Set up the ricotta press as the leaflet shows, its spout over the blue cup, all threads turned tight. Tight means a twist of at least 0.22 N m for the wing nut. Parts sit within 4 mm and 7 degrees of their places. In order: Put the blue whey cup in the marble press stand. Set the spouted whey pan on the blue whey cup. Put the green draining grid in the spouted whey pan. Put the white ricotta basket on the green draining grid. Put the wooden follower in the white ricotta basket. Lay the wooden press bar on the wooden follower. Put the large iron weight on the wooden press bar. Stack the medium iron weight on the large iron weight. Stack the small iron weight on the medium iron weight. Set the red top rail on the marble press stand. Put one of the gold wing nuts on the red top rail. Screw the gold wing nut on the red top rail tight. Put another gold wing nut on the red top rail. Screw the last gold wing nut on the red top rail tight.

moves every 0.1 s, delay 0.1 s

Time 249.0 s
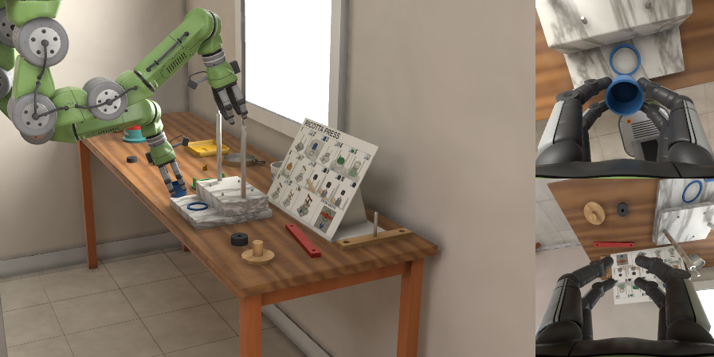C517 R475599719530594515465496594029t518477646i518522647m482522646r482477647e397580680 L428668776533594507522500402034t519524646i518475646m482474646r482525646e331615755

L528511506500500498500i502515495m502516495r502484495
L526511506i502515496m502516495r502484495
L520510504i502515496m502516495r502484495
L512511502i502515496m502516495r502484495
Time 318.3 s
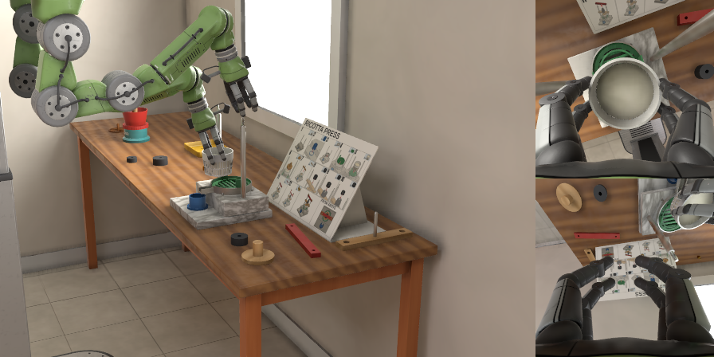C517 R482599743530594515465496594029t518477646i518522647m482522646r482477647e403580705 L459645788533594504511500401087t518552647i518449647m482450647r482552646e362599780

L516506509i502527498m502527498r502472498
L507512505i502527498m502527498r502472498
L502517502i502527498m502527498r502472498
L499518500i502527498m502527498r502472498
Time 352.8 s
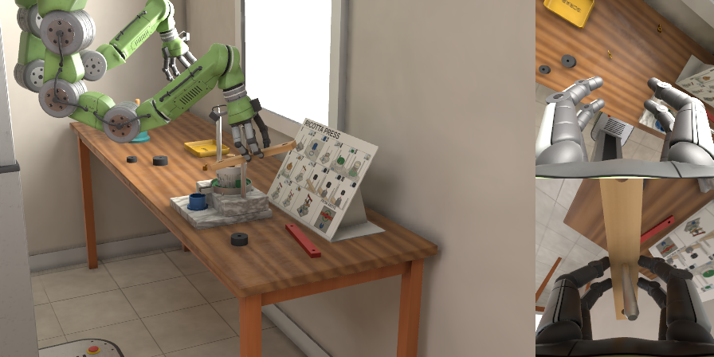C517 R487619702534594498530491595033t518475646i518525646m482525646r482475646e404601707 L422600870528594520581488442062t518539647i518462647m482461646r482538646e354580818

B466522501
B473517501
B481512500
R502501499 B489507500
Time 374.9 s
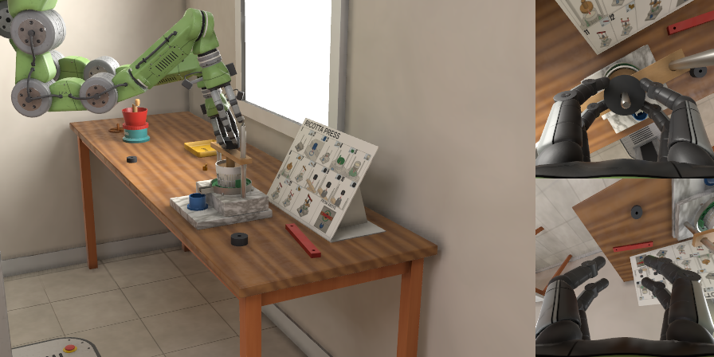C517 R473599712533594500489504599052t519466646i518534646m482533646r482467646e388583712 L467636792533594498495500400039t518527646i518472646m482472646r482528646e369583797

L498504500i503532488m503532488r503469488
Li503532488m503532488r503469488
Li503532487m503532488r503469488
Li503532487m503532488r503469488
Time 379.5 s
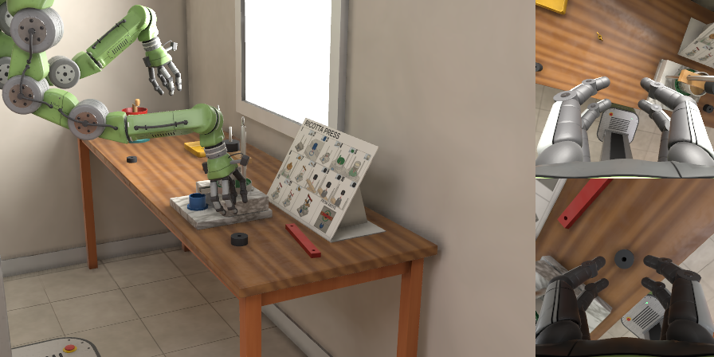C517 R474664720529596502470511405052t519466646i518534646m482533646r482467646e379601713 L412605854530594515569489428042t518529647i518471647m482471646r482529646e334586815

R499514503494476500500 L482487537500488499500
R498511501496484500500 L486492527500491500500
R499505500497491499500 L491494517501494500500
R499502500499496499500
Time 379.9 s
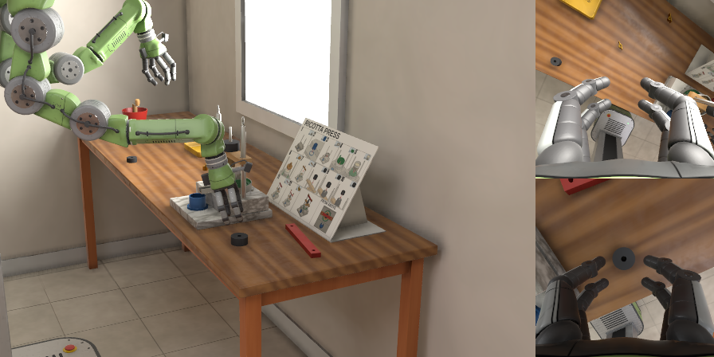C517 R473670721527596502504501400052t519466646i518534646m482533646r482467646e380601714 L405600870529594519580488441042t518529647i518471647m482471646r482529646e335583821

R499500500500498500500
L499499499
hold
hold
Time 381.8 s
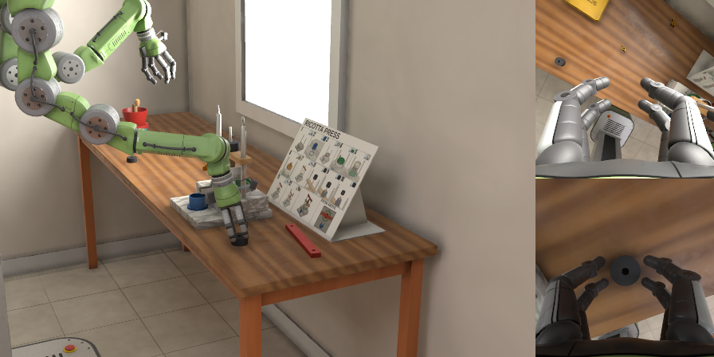C517 R477684722527596502508500400052t519466646i518534646m482533646r482467646e385604714 L405600872528594521581488443042t518529647i518471647m482471646r482529646e335583821

R498505500
hold
hold
Rt500502500i500497500m500498500r500502500
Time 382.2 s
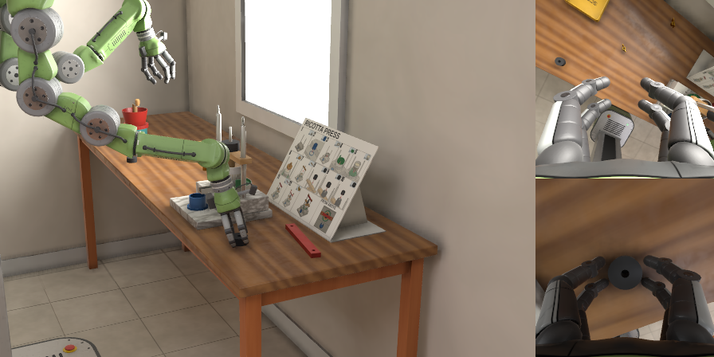C517 R477687722528596502508500400052t519466646i518534646m482533646r482467646e386605714 L405600872528594521581488443042t518529647i518471647m482471646r482529646e335583821

Rt500505500i500495500m500496500r500504500
hold
Rt500504500i500495500m500495500r500504500
Rt500504500i500495500m500495500r500504500
Rt500504500i500495500r500504500
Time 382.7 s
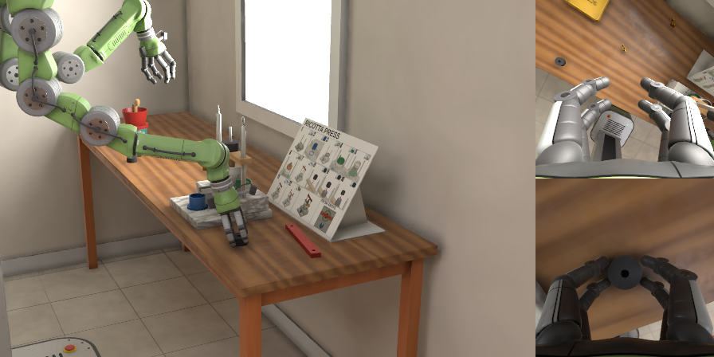C517 R477687722528596502508500400043t519471646i518530646m482531646r482470646e385605714 L405600872528594521581488443042t518529647i518471647m482471646r482529646e335583821

Rt500504500i500495500m500496500r500504500
Rt500504500i500495500m500496500r500504500
Rt500499500i500501500m500496500r500504501
Rt500499500i500501500m500496500r500504501
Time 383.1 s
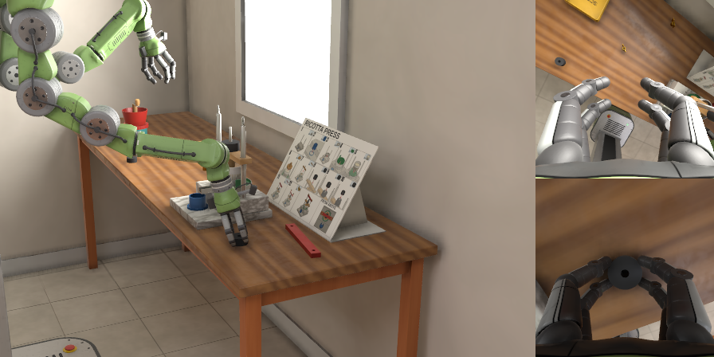C517 R477687722528596502508500400034t519475647i518525647m482526646r482475646e385605714 L405600872528594521581488443042t518529647i518471647m482471646r482529646e335583821

Rt500501500i500498500m500499500r500500501
Rt500509498i500487497m500490497r500510497
Rt500515495i500477492m500480493r500519492
Rt500519493i500472489m500474490r500526489
hold
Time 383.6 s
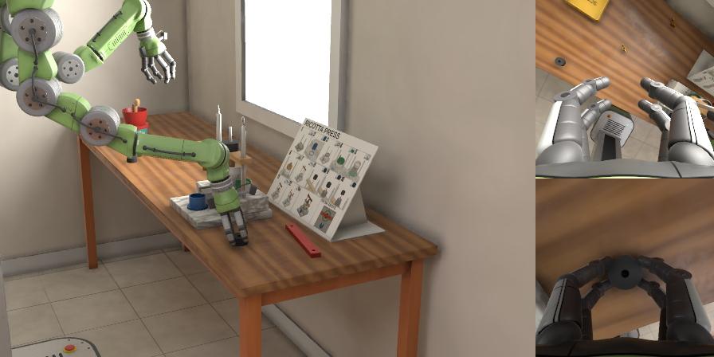C517 R477687722527596502508500400031t519477646i518524646m482524646r482478646e386605714 L405600872528594521581488443042t518529647i518471647m482471646r482529646e335583821

hold
R499491500
R499481500
R500474502t499515495i500476491m500479493r500521492
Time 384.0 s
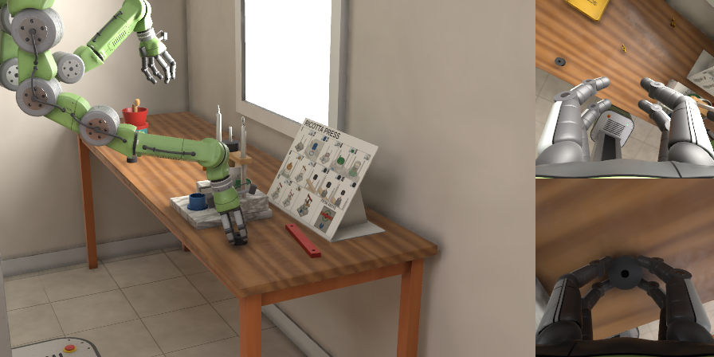C517 R477686722527596502508500400030t519477646i518523646m482523646r482478646e385605714 L405600872528594521581488443042t518529647i518471647m482471646r482529646e335583821

R498472505499499500500t499517494i500474490m500476492r500524491
R494471511499497500500
R491468518500496500500m500476491 L498499500
R487465526500494500500
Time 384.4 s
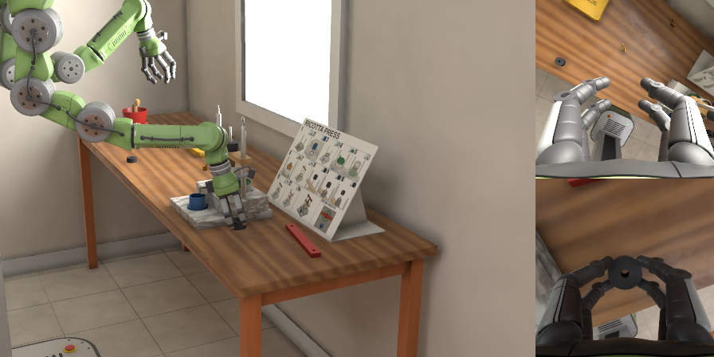C517 R475674725528596502511499401030t519477646i518523646m482523646r482478646e382603715 L405600872528594521581488443042t518529647i518471647m482471646r482529646e335583821

R485462532500492500500
R484461536500491500500
R483461536500491500500
R483461536500491501500
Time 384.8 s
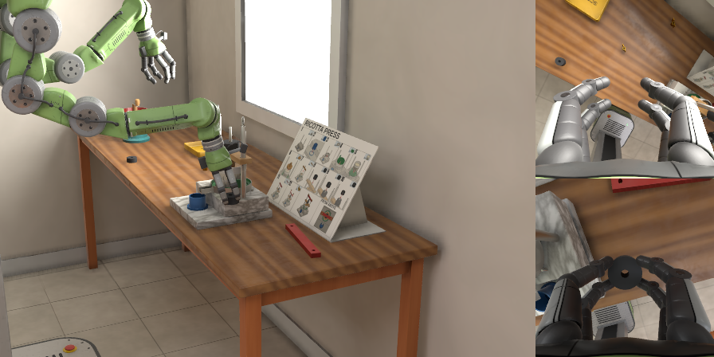C517 R469660738528596505521499402030t519477646i518523646m482523646r482478646e377600717 L405599872528594521581488443042t518529647i518471647m482471646r482529646e335583821

R483461536501491501500
R484460536501491500500e498484508 Le501501501
R483461536500491500500e500488509
R483461536500491501500e503492510
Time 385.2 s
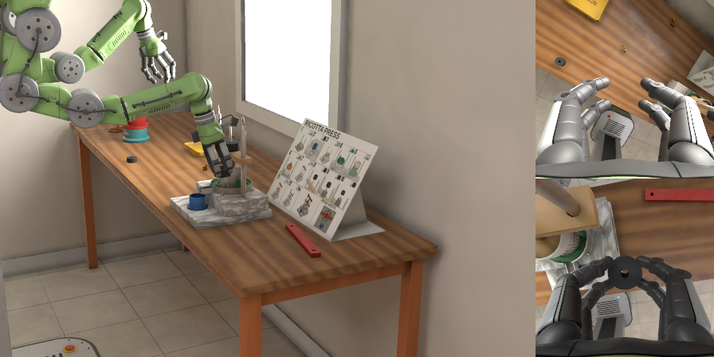C517 R463644753527596509534499406030t519477646i518523646m482523646r482478646e374595720 L405599872528594521581488443042t518529647i518471647m482471646r482529646e335583821

R483461536500491501500e505495512
R483460536500491500500e506492513
R483461537501491500500e507491515
R485462536501491500500e510488516
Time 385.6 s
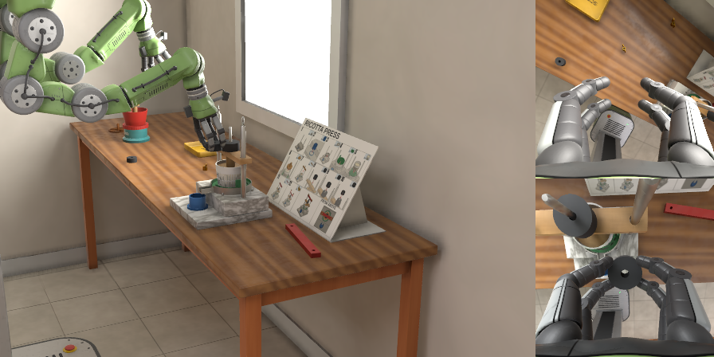C517 R456628768525596512545499411030t519477646i518523646m482523646r482478646e375592724 L405599872528594521581488443042t518529647i518471647m482471646r482529646e335583821

R489466534500491501500e512487518
R495474530500493501500
R502483525500495500500
R507493517501497500500
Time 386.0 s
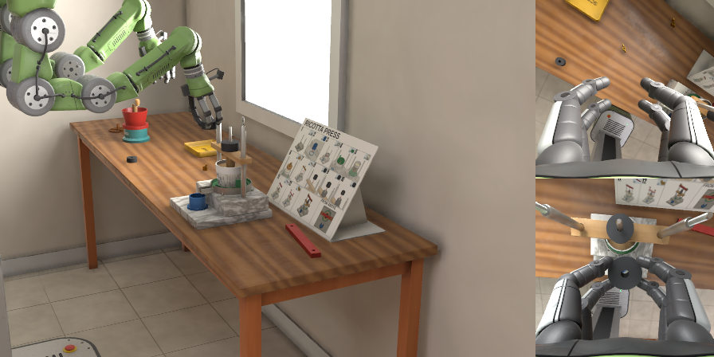C517 R452617782523596514555499416030t519477646i518523646m482523646r482478646e379587731 L405599872528594521581488443042t518529647i518471647m482471646r482529646e335583821

R509498510
R506500504
R503499501
R500499499
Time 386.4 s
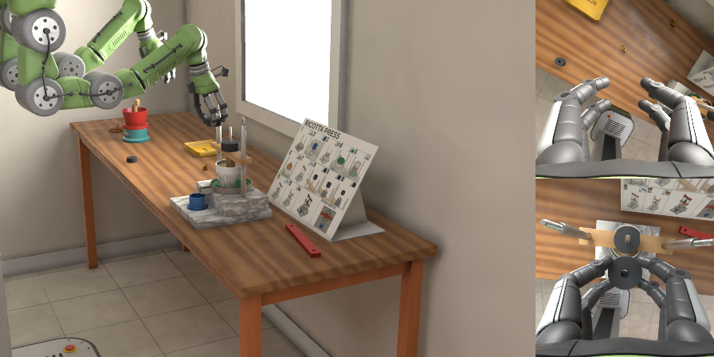C517 R456616786523596515556500417030t519477646i518523646m482523646r482478646e383585735 L405600872528594521581488443042t518529647i518471647m482471646r482529646e335583821

R499499499
hold
hold
hold
R508499504
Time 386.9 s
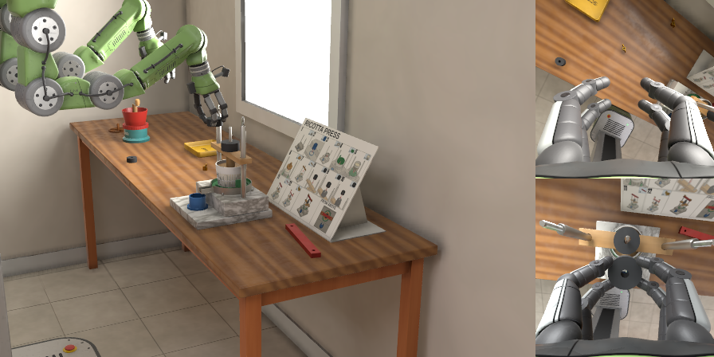C517 R456617786523596515556500417030t519477646i518523646m482523646r482478646e383585735 L405599872528594521581488443042t518529647i518471647m482471646r482529646e335583821

R516499508
R522499511500500501500
R522500511
R518502509500500500500
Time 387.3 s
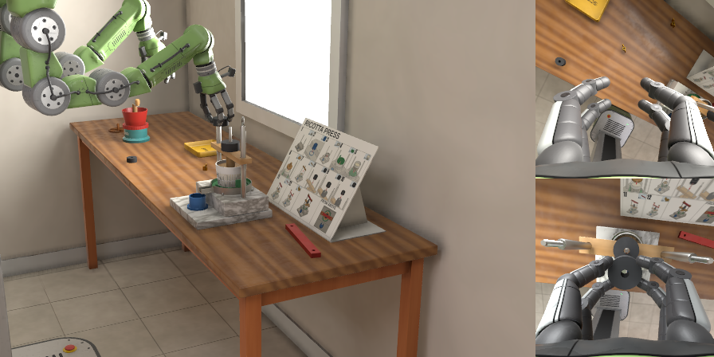C517 R462617789522596515556500417030t519477646i518523646m482523646r482478646e388583738 L405599872528594521581488443042t518529647i518471647m482471646r482529646e335583821

R511505505
R504507501
R500510499
R498516499
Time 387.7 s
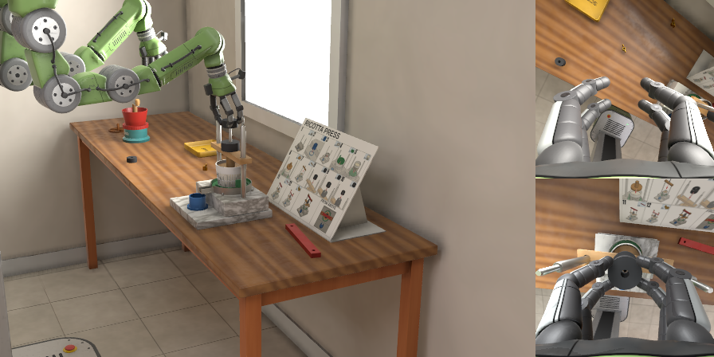C517 R467620792522597515556500417030t519477646i518523646m482523646r482478646e393582741 L405600872528594520581488443042t518529647i518471647m482471646r482529646e335583821

R499521499
R499520499
R499515499
R499510499
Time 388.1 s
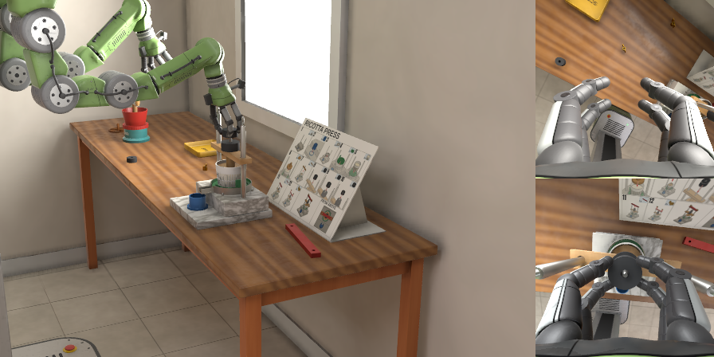C517 R467628792522596515556500417030t519477646i518523646m482523646r482478646e392586740 L405599872528594521581488443042t518529647i518471647m482471646r482529646e335583821

R499506499
R498502499
hold
R499499499
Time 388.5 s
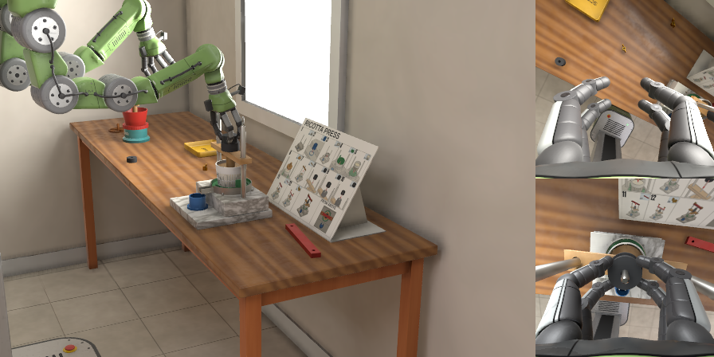C517 R467631792522596515556500417030t519477646i518523646m482523646r482478646e391588740 L405600872528594520581488443042t518529647i518471647m482471646r482529646e335583821

hold
hold
hold
R499500498
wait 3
Rt500509497i500486496m500487496r500512497
Rt500499500i500499500m500499500r500501500
Ri500501500m500501500r500499500
R500501499t500499500i500501500m500502500r500499500
Rt500499500i500502500m500502500r500499500
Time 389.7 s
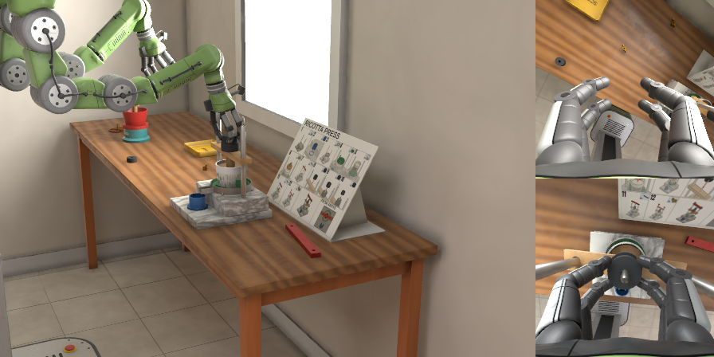C517 R467631792522596515556500417034t519475646i518525647m482525646r482476646e391588740 L405600872528594520581488443042t518529647i518471647m482471646r482529646e335583821

Rt500498500i500502500m500502500r500498500
Rt500492500i500508500m500507500r500491500
Ri500507500r500490500
R499499499t499495500r500493500
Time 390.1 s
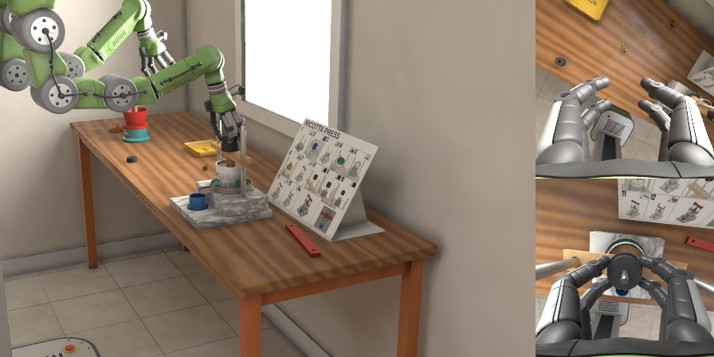C517 R467632792522596515556500417041t519472646i518528647m482528646r482473646e391588740 L405600872528594520581488443042t518529647i518471647m482471646r482529646e335583821

Rr500498500
hold
hold
hold
R499490499 L494507505500499500500
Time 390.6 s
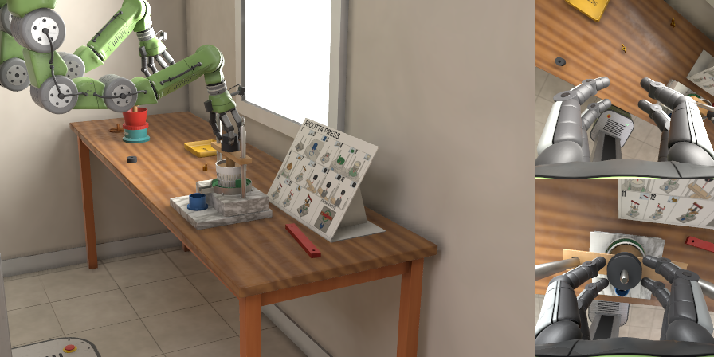C517 R467632792522596515556500417050t518467646i518533647m482533646r482466646e391588740 L405599872528594521581488443042t518529647i518471647m482471646r482529646e335583821

R498481498 L489517512
R493479496 L483527520501498501500
R486485493 L478533526502497502500
R476491488 L475537528502496502500
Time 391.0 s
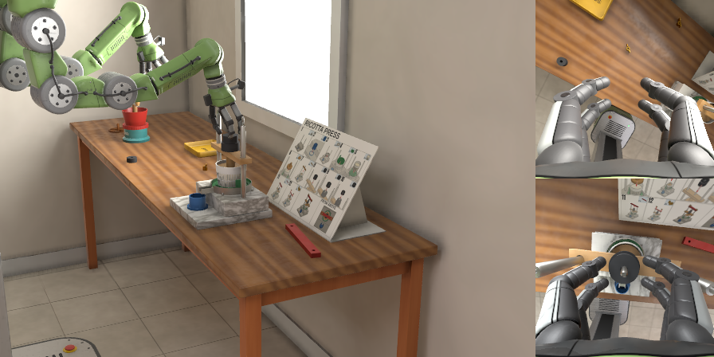C517 R466626791522596515556500417051t518467646i518533647m482533646r482466646e391586739 L401606877527594521582489444042t518529647i518471647m482471646r482529646e333587822

R468495484 L474539529502496501500
R464495479500501501500 L474539530502497501500
R466494476500503501500t500502500i500497500m500498500r500502500 L475539530502497501500
R476493475501507501500t500504500i500495500m500496500r500505500 L475539530503496501500
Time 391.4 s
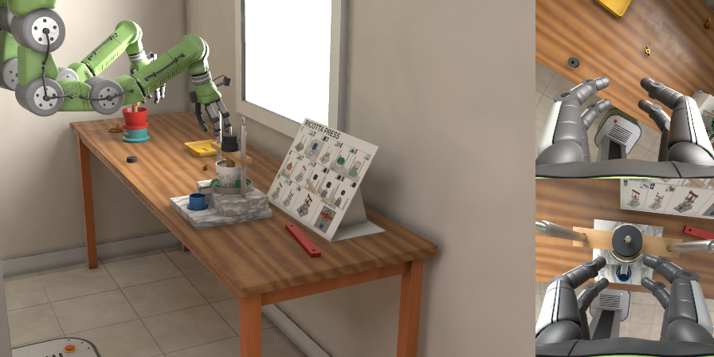C517 R455623786523596516556500417051t518467646i518533647m482533646r482466646e381589733 L391622890524594524585492448042t518529647i518471647m482471646r482529646e328595823

R487493476501510501500t500504500m500496500 L475540529503496501500
R499491475502513501500t500502500i500497499r500503500 L475540530502497502500
R508489473503516500500t500508499i500488497m500488498r500511498 L476539531500497502500
R513488471503518500500t500502500i500496500m500497500r500503500e506503495 L476539531499497503500e498504508
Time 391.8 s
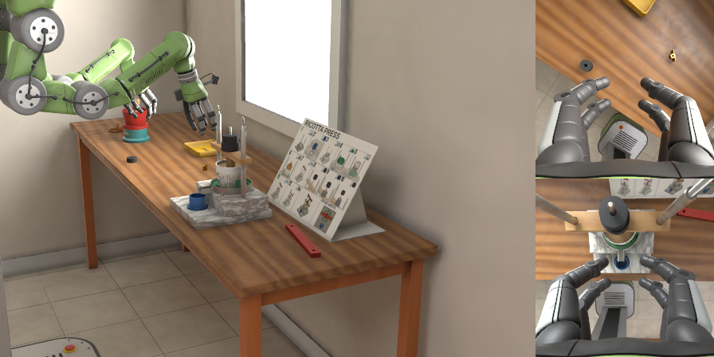C517 R449620776525596515545503410042t518471646i518529647m482529646r482471646e374591727 L381639902521594527587495452042t518529647i518471647m482471646r482529646e324602825

R515487470503518501500t500508498i500489497m500489497r500512497 L475539530498497503500
R515487468503518501500t500497501i500506501m500505501r500496501 L475539530496496504500
R515487465503518500500 L476537531496496504500
R515488463503519500500 L477536529496497504500
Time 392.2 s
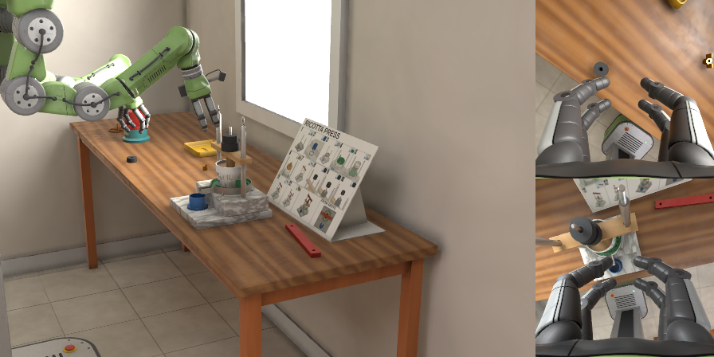C517 R455614763528595513520508402028t518477645i518520645m482521645r482479645e377591725 L370656915515596523590497456042t518529647i518471647m482471646r482529646e324602833

R515487461502519500500i500503501 L479532525496497504500
R514486459502518500500 L484523519497498504500
R514487457502518500500 L490514512498499502500
R514488456502519500500 L495506505
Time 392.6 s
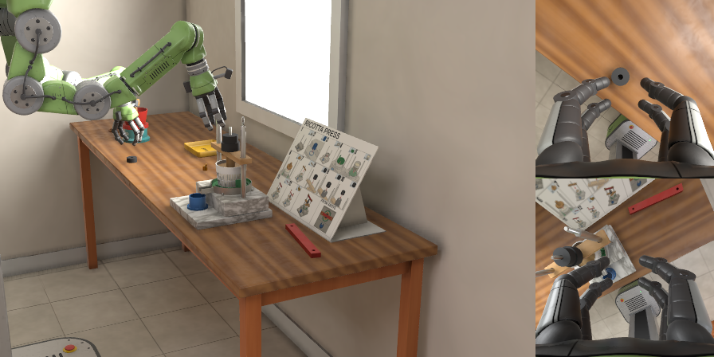C517 R461609748531595509494512401040t518472647i518528647m482528646r482473646e379589721 L362670926508598517592499460042t518529647i518471647m482471646r482529646e326600845

R514487455502519500500 L498502501
R514487455503518500500 Le502506501
R514487455503518499500
R512488458502517499500
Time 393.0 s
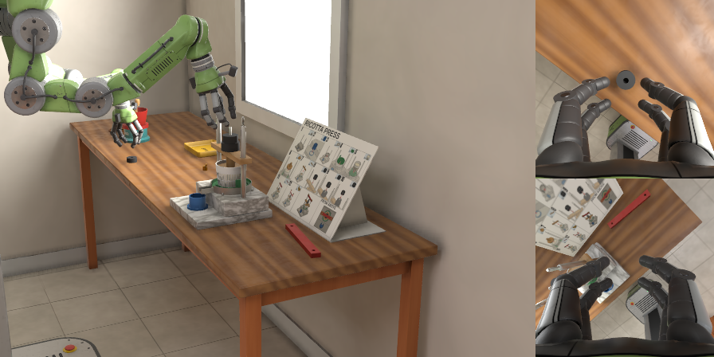C517 R468604730532595505468516407040t518472647i518528647m482528646r482473646e383586716 L361672928508598516592499460042t518529647i518471647m482471646r482529646e326600847

R510489462502516499500
R508491470501513499500
R505494479501509499500
R502497489
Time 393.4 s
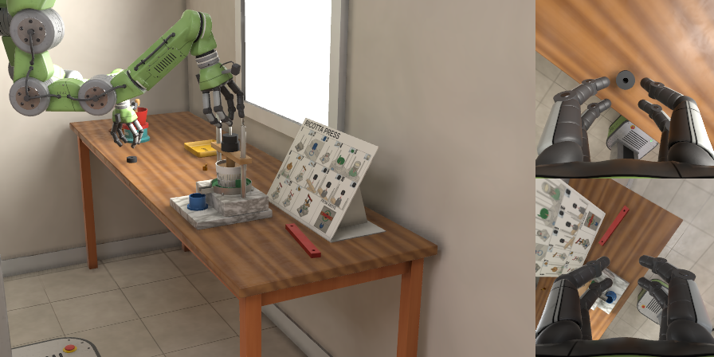C517 R472600714534594501448519417040t518472647i518528647m482528646r482473646e387584712 L361672928508598516592499460042t518529647i518471647m482471646r482529646e326601847

hold
hold
hold
hold
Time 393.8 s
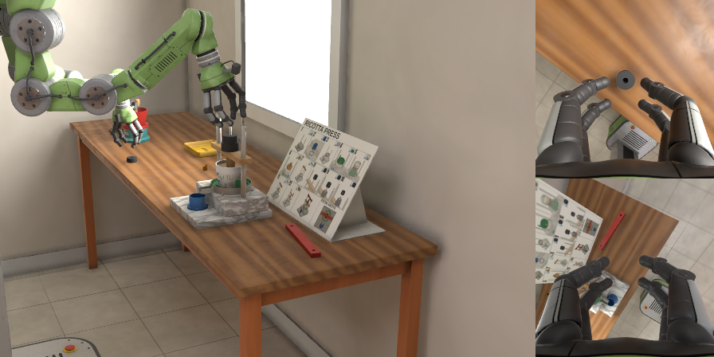C517 R473599711534594500445520419040t518472647i518528647m482528646r482473646e388584711 L361672928508598516592499460042t518529647i518471647m482471646r482529646e326601847

hold
L500498499
hold
hold
hold
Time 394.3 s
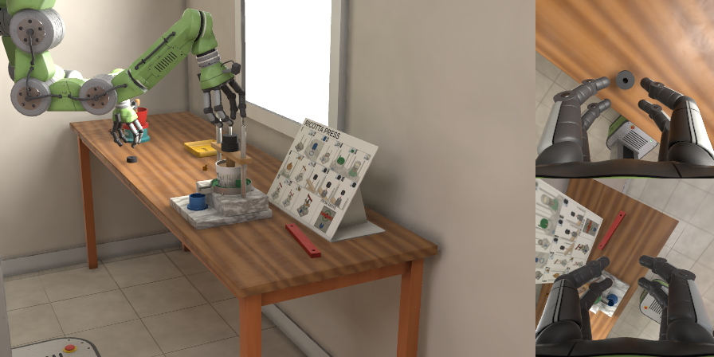C517 R473599712534594500445520419040t518472647i518528647m482528646r482473646e388584711 L361672928508598516592499460042t518529647i518471647m482471646r482529646e326600847

L500507500500500501500
L501516501
L502523502
L503525503
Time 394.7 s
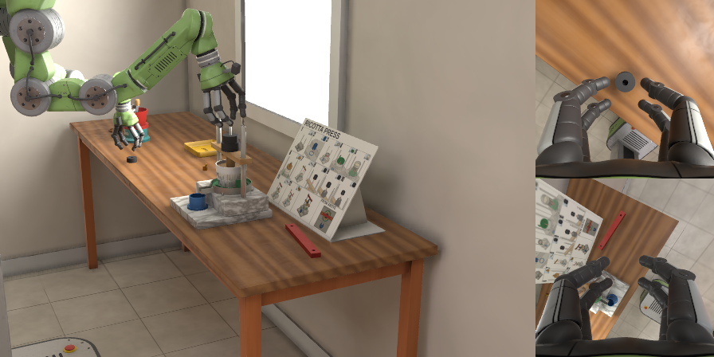C517 R473599712534594500445520419040t518472647i518528647m482528646r482473646e388584711 L361676928507598516592500460042t518529647i518471647m482471646r482529646e326600848

L502523502500500500500
L500519501
L499514500
L499510499
